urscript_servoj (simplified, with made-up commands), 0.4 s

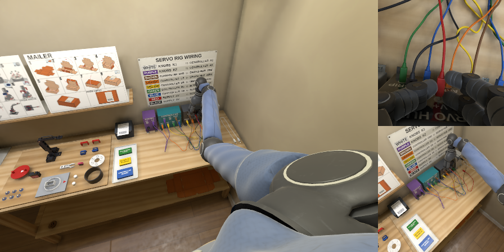R joints 40 14 34 58 -33 -102 -79, 885 -619 108, 2 10 -99, 23 97 11, 7, tips 0 -16 176, 15 14 178, -15 13 178. Torso joints 925. Base. Head -34 45. Camera 125 -53 943, 59 -39 -71, -55 -83 0
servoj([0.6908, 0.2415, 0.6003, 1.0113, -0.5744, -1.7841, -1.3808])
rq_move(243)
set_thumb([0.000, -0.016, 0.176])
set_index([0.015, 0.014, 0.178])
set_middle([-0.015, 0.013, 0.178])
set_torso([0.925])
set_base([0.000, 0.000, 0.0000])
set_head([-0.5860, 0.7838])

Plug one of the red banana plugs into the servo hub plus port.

servoj([0.6876, 0.2379, 0.6032, 1.0186, -0.5727, -1.7869, -1.3773])
rq_move(233)
set_thumb([0.000, -0.019, 0.176])
set_index([0.015, 0.017, 0.178])
set_middle([-0.015, 0.016, 0.178])
set_base([0.000, 0.000, 0.0001])
set_head([-0.5837, 0.7837])
